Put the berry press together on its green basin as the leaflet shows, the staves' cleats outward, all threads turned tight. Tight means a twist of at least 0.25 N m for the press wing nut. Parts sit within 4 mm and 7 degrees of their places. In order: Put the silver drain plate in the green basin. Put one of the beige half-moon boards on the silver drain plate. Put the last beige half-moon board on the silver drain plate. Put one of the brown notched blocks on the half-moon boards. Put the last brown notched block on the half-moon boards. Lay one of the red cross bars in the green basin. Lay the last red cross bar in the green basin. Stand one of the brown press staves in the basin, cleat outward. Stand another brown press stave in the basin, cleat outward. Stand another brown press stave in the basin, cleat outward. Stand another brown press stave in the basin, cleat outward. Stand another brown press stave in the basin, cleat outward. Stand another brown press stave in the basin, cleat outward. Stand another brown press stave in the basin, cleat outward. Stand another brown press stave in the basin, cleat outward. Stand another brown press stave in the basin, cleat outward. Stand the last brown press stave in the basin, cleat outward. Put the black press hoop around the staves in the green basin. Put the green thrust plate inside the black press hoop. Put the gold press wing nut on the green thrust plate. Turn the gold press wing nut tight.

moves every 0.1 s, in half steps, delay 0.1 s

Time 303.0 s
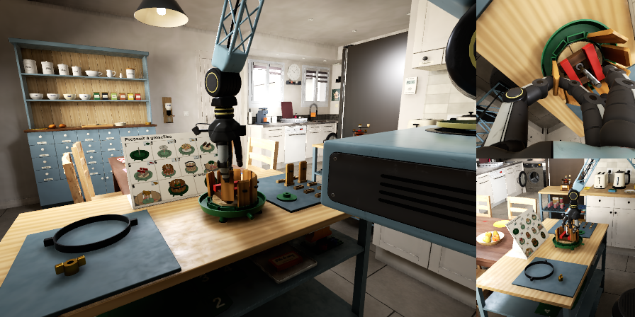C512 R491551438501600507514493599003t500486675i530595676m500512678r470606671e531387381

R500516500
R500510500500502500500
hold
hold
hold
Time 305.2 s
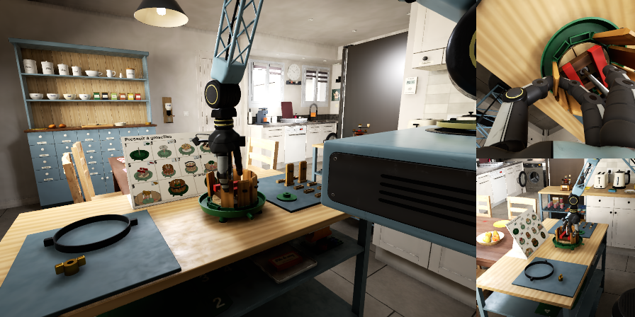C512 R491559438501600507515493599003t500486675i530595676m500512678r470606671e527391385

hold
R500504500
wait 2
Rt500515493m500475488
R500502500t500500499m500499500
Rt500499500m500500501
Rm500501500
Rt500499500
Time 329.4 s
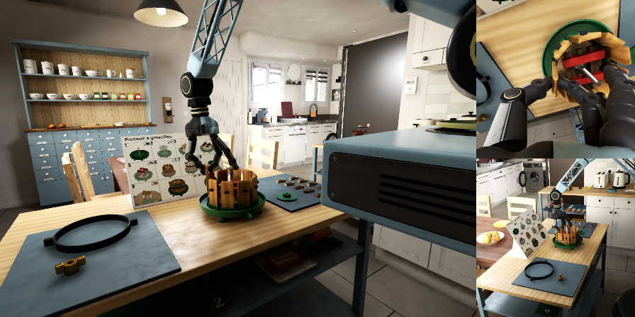C512 R473550455507600502598493517003t500484674i530595676m500510677r470597676e520399390

R502520501500500500500e494510506
R500518500e494510506
R500516500e495510504
R500510500e498504504
Re499502502
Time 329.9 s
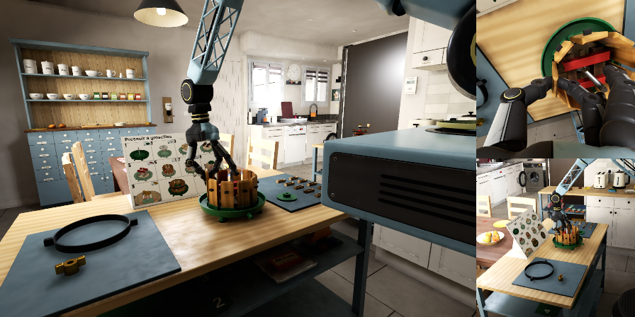C512 R473555456507600502598493517003t500484674i530595676m500510677r470597676e518402391

hold
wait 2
R501500503
R500500504
R500500504
R501500503
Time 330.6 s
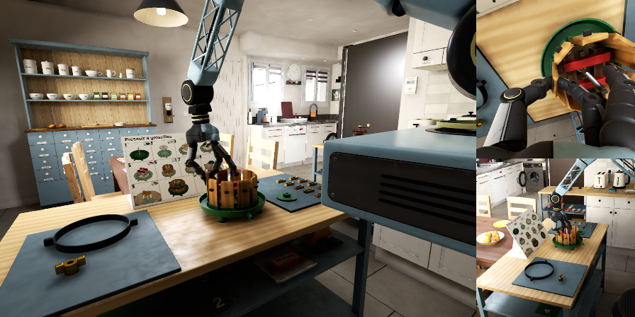C512 R473555456507600502598493517003t500484674i530595676m500510677r470597676e518403392

R501502503
R500504500
R500504500
R500504500
R500504500
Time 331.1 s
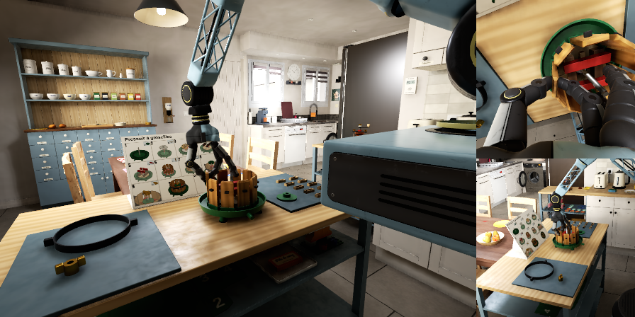C512 R473556456507600502598493517003t500484674i530595676m500510677r470597676e518403392

R500506500
R500506500
R500508500
R500510500
R500514500
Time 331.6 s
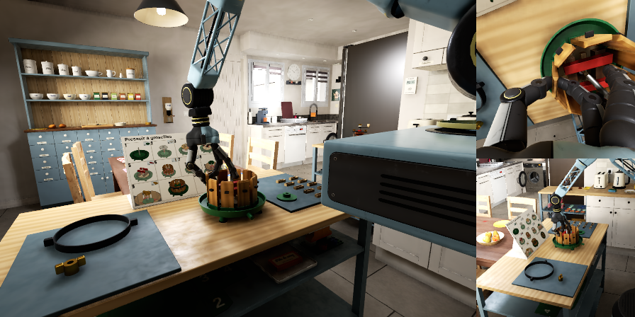C512 R473558457507600502598493517003t500484674i530595676m500510677r470597676e517404393

R501516498
R503514499
R502508501
hold
R500502500
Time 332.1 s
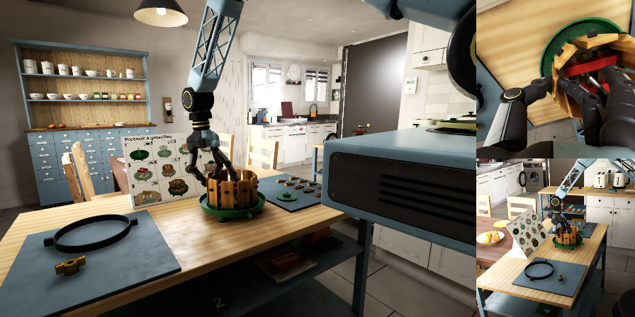C512 R473561457507600502598493517003t500484674i530595676m500510677r470597676e516406394

hold
Rt500521490m500466480
Rt500507497m500488495
R502500501t500499500m500500501
R504500500m500501500
R504500500t500499500
Rm500500499
Rt500497500m500502499
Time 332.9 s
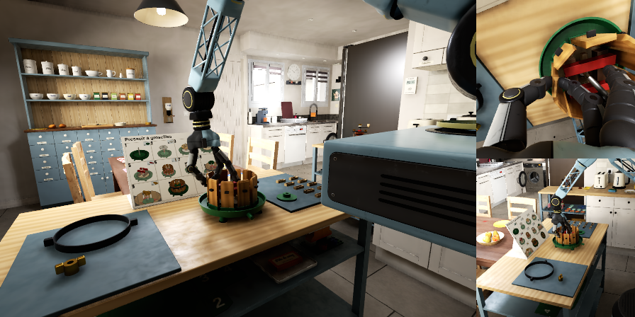C512 R474561457507600502598493517007t500482675i530595676m500513678r470597676e516406394

R500498500t500492500i500510495m500509499r500509495
Rt500489501i500519489m500512500r500516490
R497496501t500490501i500520488m500508501r500520487
R493496501500502500500t500496501i500519487r500516489
R492494507500510500500t500501501i500513491r500513491
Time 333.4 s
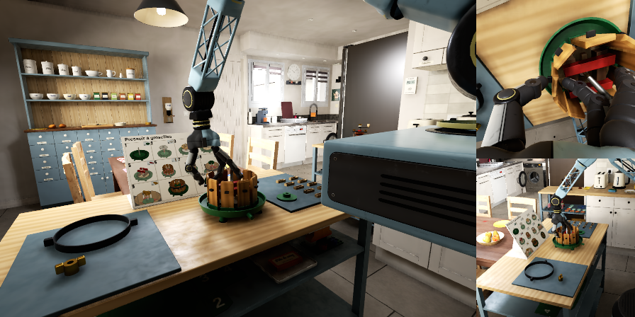C512 R474560457507600502598493517028t500472675i530613666m500523678r470614666e516405394

R495494513500520500500i500508494r500508494
R499494522502530501500i500504497
R498496529502536501500t500501500r500502498
R502498530500540500500i500502498
R504500531500540500500e493516512
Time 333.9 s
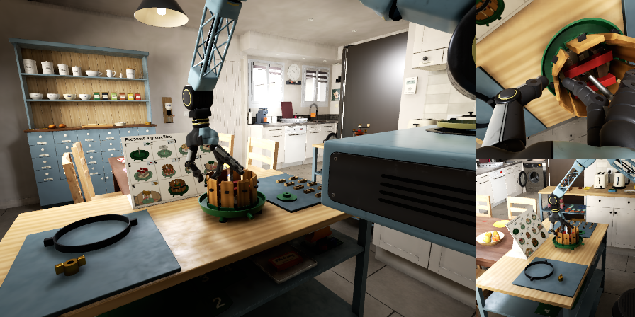C512 R473559461507600500600493494026t500474676i530623658m500523678r470624658e514407394

R506502531500540500500e496516512
R509500530500540500500i500502498e494514511
R514500525502536501500i500503497e496510507
R515498519503530499500e498504504
R519500508500520500500e502500501
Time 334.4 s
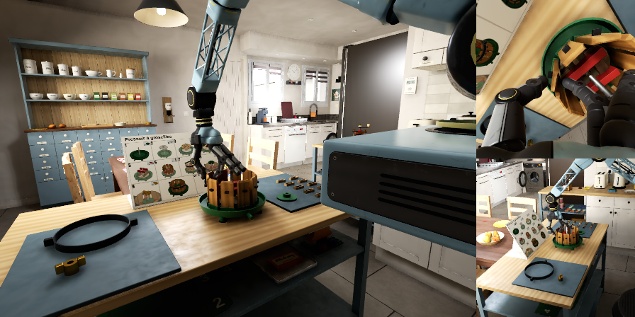C512 R475559468507600498592493461026t500474676i530622659m500523678r470625657e513411396

R514498499500508500500e504496500
R511500497
R506498497
R503498499
R500494500
